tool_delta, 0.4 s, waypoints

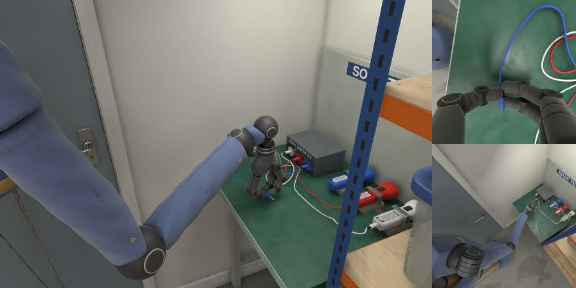R 142 720 879, 3 100 1, 82 -4 57, 0, tips 0 -14 158, 15 5 160, -15 11 160. Base. Camera 748, -2 50 87, 100 5 0

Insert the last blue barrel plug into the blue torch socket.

R479532462470485467500t500510494i500492496m500491496 B500500500
